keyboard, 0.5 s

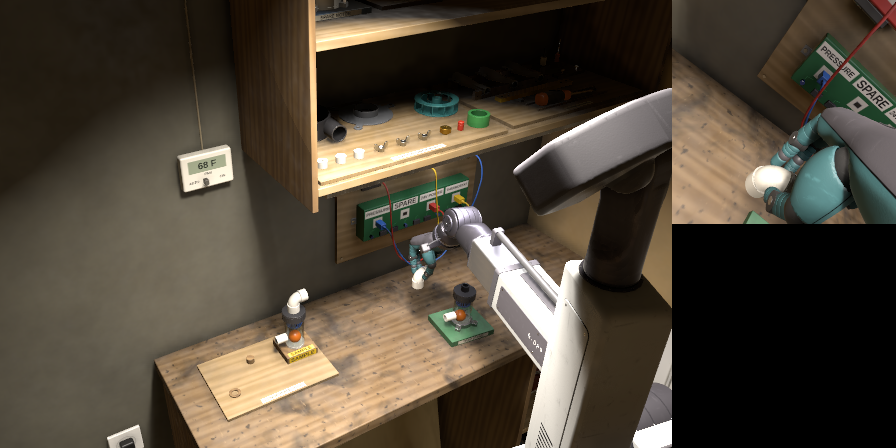R 213 968 1338, -1 100 0, -48 0 88, 20, tips 15 29 121, 24 63 123, 5 66 123, -7 29 64, -17 31 57. Base. Camera 1160, 0 53 85, 100 0 0

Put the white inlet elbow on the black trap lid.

> d108 w21 x14
